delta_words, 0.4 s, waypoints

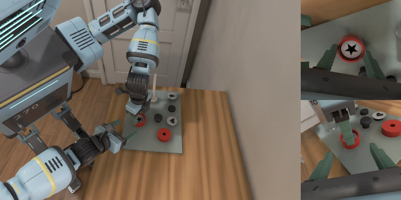R -72 669 397, 56 43 71, 78 -1 -62, 78. L -23 683 464, 0 100 -1, 56 0 83, 56. Base. Camera 733, 3 77 63, 100 -4 0

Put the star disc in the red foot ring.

R right 1 L up 16 ccw 5 open 13 B500500500
